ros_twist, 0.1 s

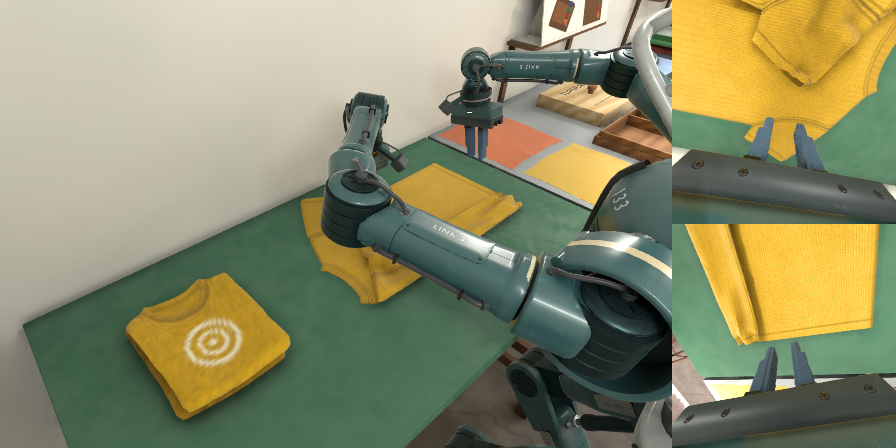R 513 -230 98, -22 -1 -98, 98 0 -22, 20. L 579 102 85, 14 0 -99, 0 100 0, 30. Base. Camera -10 649 638, 61 -50 -62, -65 -76 -1

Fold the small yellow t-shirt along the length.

right_twist: {linear: {x: 0.000, y: 0.000, z: 0.000}, angular: {x: 0.00, y: 0.00, z: 0.00}}
right_gripper: {position: 0.020}
left_twist: {linear: {x: 0.000, y: 0.000, z: 0.000}, angular: {x: 0.00, y: 0.00, z: 0.00}}
left_gripper: {position: 0.030}
cmd_vel: {linear: {x: 0.036, y: -0.068}, angular: {z: 0.00}}
